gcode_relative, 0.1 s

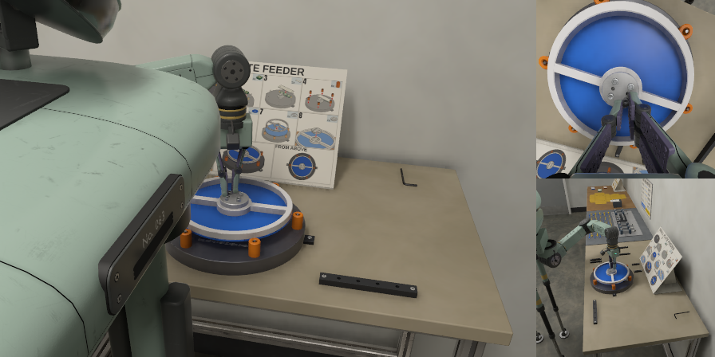R 642 -85 101, 0 0 -100, -31 95 0, 8. Base. Camera -261 -306 589, 88 14 -45, 17 -98 4

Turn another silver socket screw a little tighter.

G91 G1 X-0.6 Y-1.3 Z0.0 A-0.1 B0.0 C-11.3 S0.4
